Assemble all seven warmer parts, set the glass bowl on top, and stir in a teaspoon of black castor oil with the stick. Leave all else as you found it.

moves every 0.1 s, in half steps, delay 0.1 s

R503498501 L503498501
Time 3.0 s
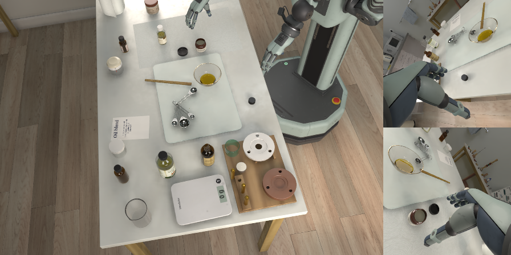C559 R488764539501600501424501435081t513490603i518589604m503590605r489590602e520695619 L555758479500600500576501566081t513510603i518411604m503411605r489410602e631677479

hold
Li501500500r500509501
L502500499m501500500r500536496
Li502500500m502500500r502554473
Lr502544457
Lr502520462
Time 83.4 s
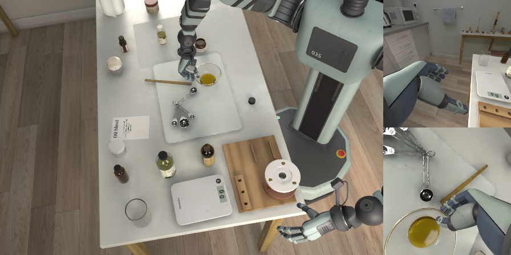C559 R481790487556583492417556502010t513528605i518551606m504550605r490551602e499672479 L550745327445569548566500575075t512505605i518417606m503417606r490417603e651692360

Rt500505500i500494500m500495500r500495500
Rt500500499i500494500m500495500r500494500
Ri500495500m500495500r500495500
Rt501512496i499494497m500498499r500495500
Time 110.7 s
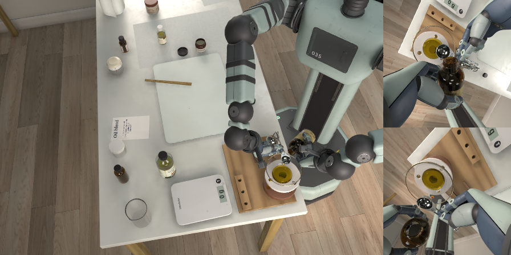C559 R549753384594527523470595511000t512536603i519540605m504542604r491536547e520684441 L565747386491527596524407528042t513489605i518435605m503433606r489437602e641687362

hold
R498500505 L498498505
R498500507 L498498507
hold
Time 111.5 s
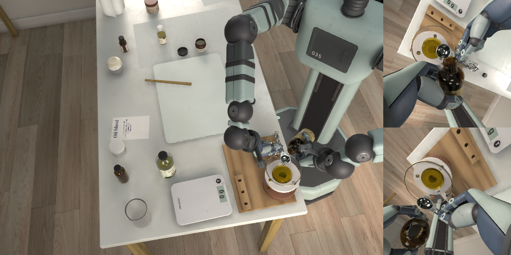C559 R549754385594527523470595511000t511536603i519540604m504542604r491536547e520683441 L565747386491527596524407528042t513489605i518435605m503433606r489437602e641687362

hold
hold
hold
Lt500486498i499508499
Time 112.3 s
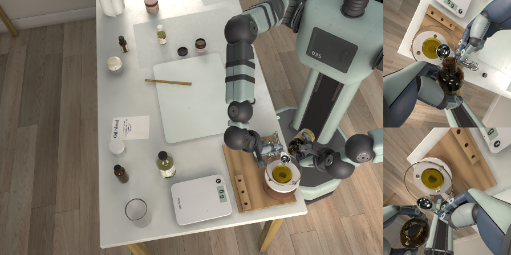C559 R549754385594527523470595511000t512536603i519539604m504542604r491536547e520683441 L565747386491527596524407528042t513488605i517434605m504433606r490436603e641687362

hold
hold
hold
hold
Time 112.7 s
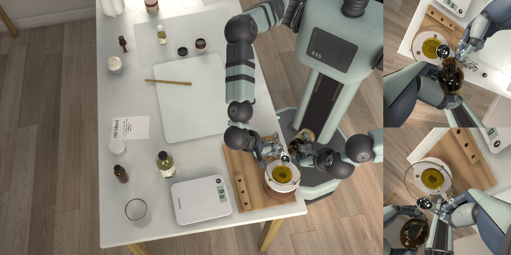C559 R549754385594527523470595511000t512536603i519540604m504542604r491536547e520683441 L565747386491527596524407528042t513488605i517434605m504433606r490436603e641687362

hold
hold
hold
hold
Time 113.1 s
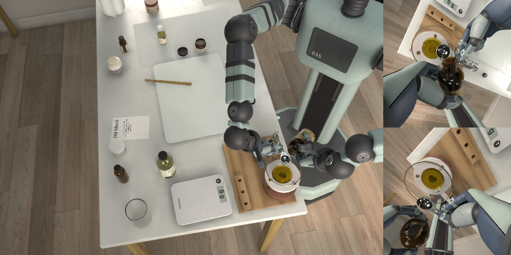C559 R549754385594527523470595511000t512536603i519540604m504542604r491536547e520683441 L565747386491527596524407528042t513488605i517434605m504433606r490436603e641687362

hold
hold
hold
hold
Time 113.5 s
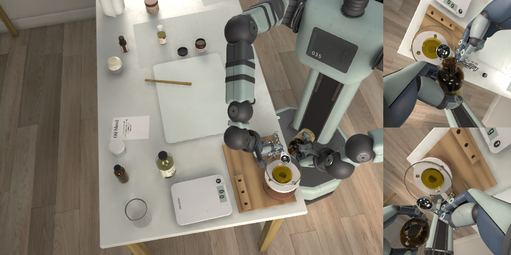C559 R549754385594527523470595511000t512536603i519540604m504542604r491536547e520683441 L565747386491527596524407528042t513488605i517434605m504433606r490436603e641687362

hold
hold
hold
Ri496485491m499487491
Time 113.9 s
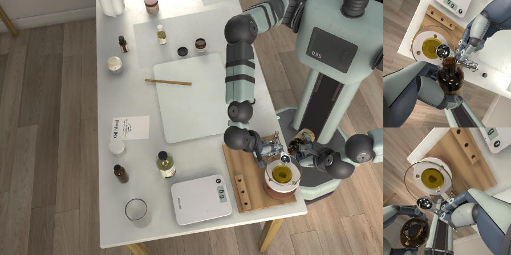C559 R549754385594527523470595511000t512536603i519540604m504542604r491536547e520683441 L565747386491527596524407528042t513488605i517434605m504433606r490436603e641687362

hold
hold
Rt505521489m498490493
Lt500487498i500507499m500506499
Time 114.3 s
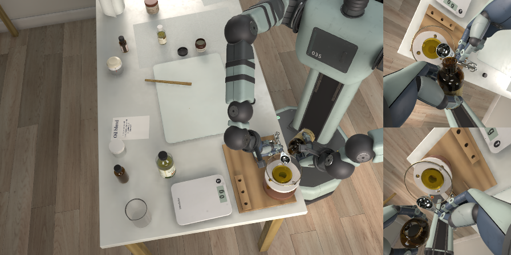C559 R549754385594527523470595511000t513536604i519539604m506542604r491536547e520683441 L565747386491527596524407528042t513488605i517434605m504433606r490436603e641687362

Rm498490494
Rt504521490i496485492m497491495
Rm498489493 Lt500485498i500508499r500503499
Rm500485490 Lt500485497
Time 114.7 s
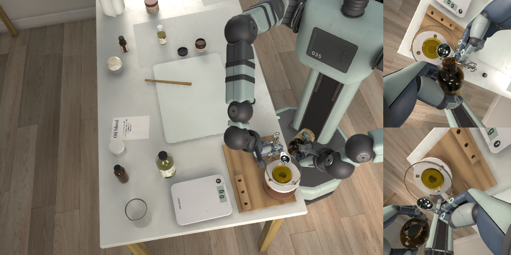C559 R549754385594527523470595511000t511536603i519540604m503543604r491536547e520683441 L565747386491527596524407528042t513488605i517434605m503433606r490436603e641687362

Lt500484497
Rm499487492
hold
hold
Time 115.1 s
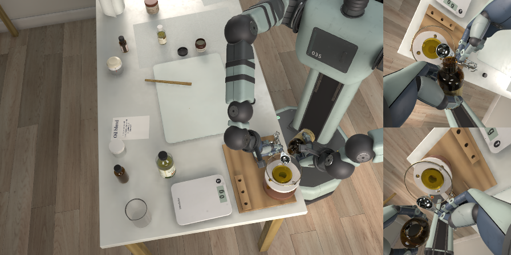C559 R549754385594527523470595511000t513536603i519540604m505542604r491536547e520683441 L565747386491527596524407528042t513488604i518434605m503433606r489436602e641687362

hold
hold
Lt499486498r500502500
hold
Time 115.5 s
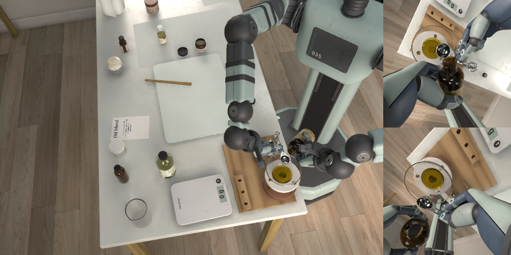C559 R549754385594527523470595511000t512536603i519540604m505542604r491536547e520683441 L565747386491527596524407528042t513488604i518434605m503433606r489436602e641687362

hold
hold
hold
hold
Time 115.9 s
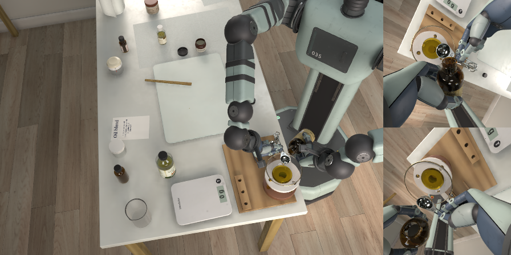C559 R549754385594527523470595511000t512536603i519540604m505542604r491536547e520683441 L565747386491527596524407528042t512488604i518434605m503433606r489436602e641687362

hold
hold
hold
Lt501486498
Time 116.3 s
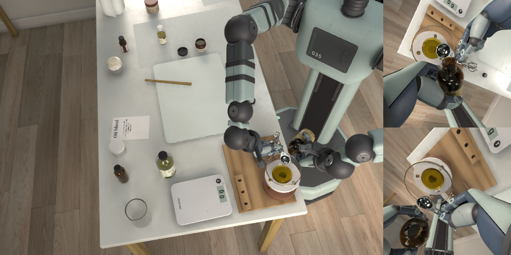C559 R549754385594527523470595511000t512536603i519540604m505542604r491536547e520683441 L565747386491527596524407528042t512488604i518434605m503433606r489436602e641687362

hold
L499502503502500499500
R499500503502500499500 L497504503505500496500
R501504502504500499500 L496506501510500492500
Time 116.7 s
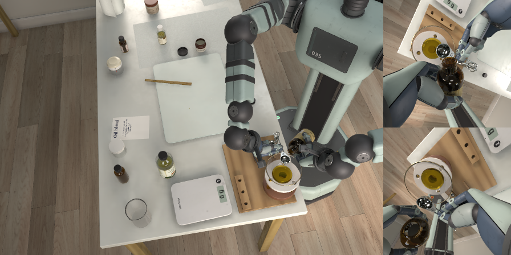C559 R549754385594527523470595511000t512536603i519540604m505542604r491536547e520684441 L565747386491526596523407527042t512488604i518434605m503433606r489436602e640688361

R501508504507500497500 L496508501511500489500
R501508502508500499500 L496510501511500489500
R501508502508498499500 L496508501511500489500
R501504504506498498500 L496506501512500491500
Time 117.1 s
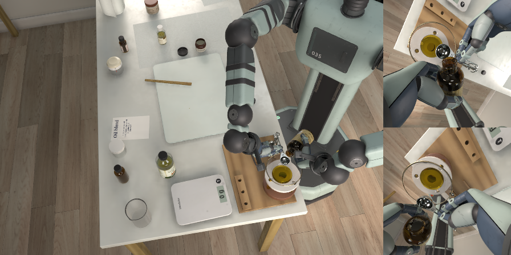C559 R549755384594524525471594516000t512536603i519540604m505542604r491536547e522687438 L564749386493519598517403520042t512488604i518434605m503433606r489436602e635689361

R501502504504500499500 L496506501508500493500
L497504503505500496500
L500500504
hold
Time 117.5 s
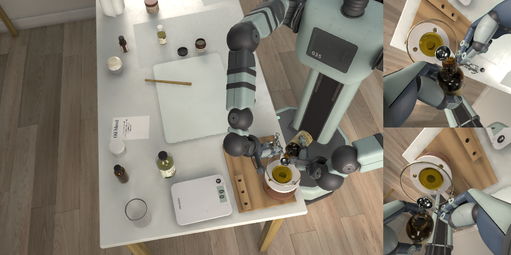C559 R549756384594523525472594518000t512536603i519540604m505542604r491536547e522688438 L563750386493514599512402514042t512488604i518434605m503433606r489436602e633690361

hold
hold
hold
hold
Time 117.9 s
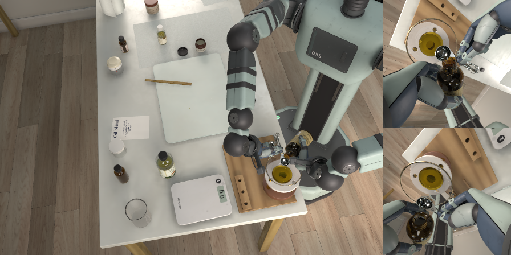C559 R549756384594523525472594518000t512536603i519540604m505542604r491536547e522688438 L564750386493514599512402514042t512488604i518434605m503433606r489436602e633690361

Lt502485498
hold
hold
hold
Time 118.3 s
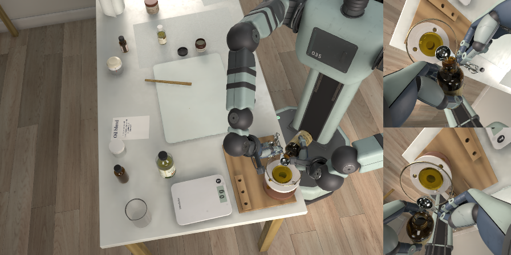C559 R549756384594523525472594518000t512536603i519540604m505542604r491536547e522688438 L563750386493514599512402514042t513488604i518434605m503433606r489436602e633690361

hold
hold
Rt504520491
hold
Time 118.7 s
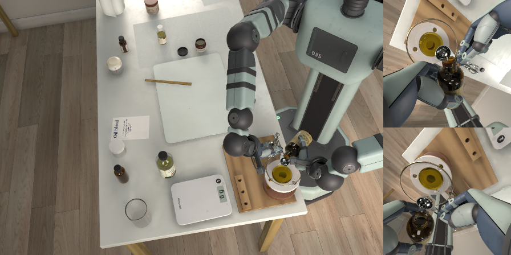C559 R549756384594523525472594518000t512536603i519540604m505542604r491536547e522688438 L563750386493514599512402514042t513488604i518434605m503433606r489436602e633690361

hold
Lt499485498r501503499
hold
L501496502501500497500
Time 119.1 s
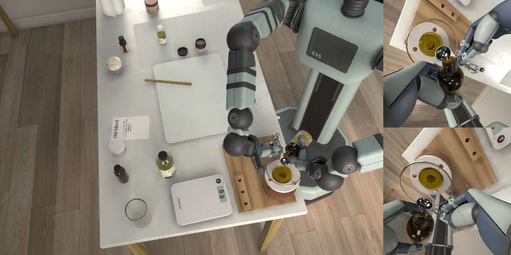C559 R549756384594523525472594518000t512536603i519540604m505542604r491536547e522688438 L563750386493514599512402514042t513488604i518434605m503433606r490437602e633690361

L501494502505500496500
L500494504507500495500
L500496504505502496500
hold
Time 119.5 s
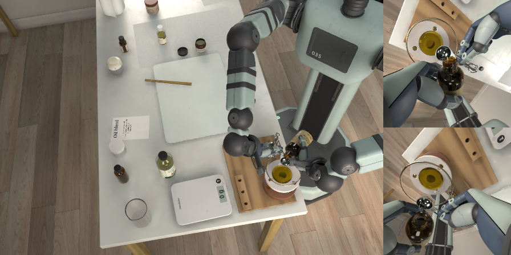C559 R549756384594523525472594518000t512536603i519540604m505542604r491536547e522688438 L563749386494510599510401511042t513488604i518434605m503433606r490436602e631690362

hold
L501498504
hold
hold
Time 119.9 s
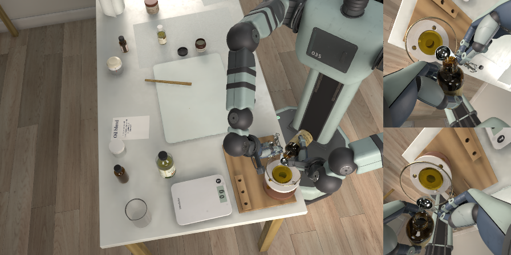C559 R549756384594523525472594518000t512536603i519540604m505542604r491536547e522688438 L563749386495510599509401510042t513488604i518434605m503433606r490436602e631690362

L501496504503500497500
L501494502506500493500
L499494503506500493500
R500500504
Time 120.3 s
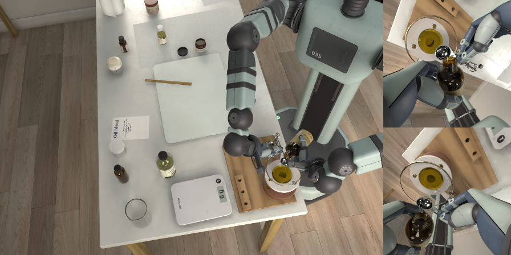C559 R549756384594523525472594518000t512536603i519540604m505542604r491536547e522688438 L564749386495507600507401508042t513488604i518434605m503433606r490436602e629690362

hold
Rm498487491
Lt500486498m501507498r500502500
hold
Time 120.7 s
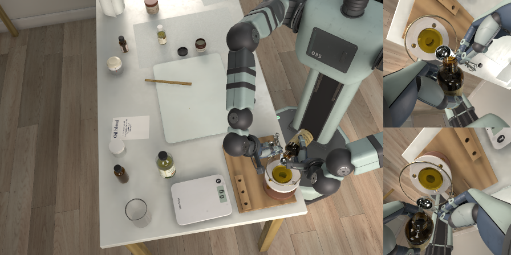C559 R549756385594523525472594518000t512536604i519539604m506542604r491536547e522688438 L563749386495507600506400507042t513488604i518434605m503433606r490436602e629690362

Rm498488492
hold
Lt500484497
Rm498487491 L501496504503500497500
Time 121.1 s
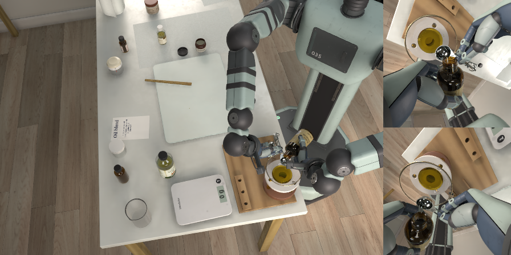C559 R549756385594523525472594518000t512536604i519539604m505542604r491536547e522688438 L563749386495507600506400507042t513488604i518434605m504433605r490436602e629690362

L501494504507500495500
L501494502507500495500i500509499
Rm498488492
L500498504
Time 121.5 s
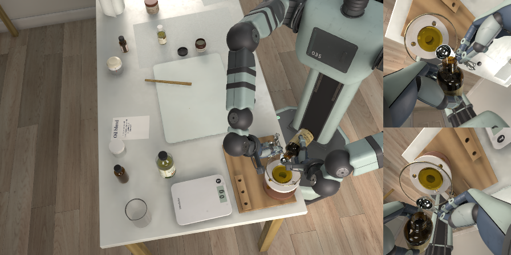C559 R549756385594523525472594518000t513536604i519539604m506542604r491536547e522688438 L564748385495503600503400503042t513488604i518434605m504433605r490436602e627690362

Li499509499
Rm498487491
hold
hold
